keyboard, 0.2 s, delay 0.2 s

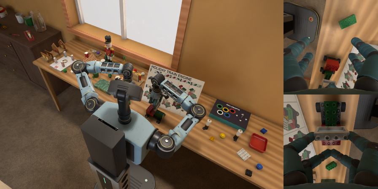R 121 1019 885, 0 100 0, -56 0 -83, 56, tips 18 -34 130, 19 38 131, -19 5 124, -19 -5 124. L -71 991 945, -1 100 1, 30 0 95, 78, tips 18 47 131, 19 -47 131, -19 -47 131, -19 47 131. Base. Camera 1163, 2 73 69, 100 -3 0

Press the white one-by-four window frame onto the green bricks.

R> a6 f10 w4 k1 x15 L> x1
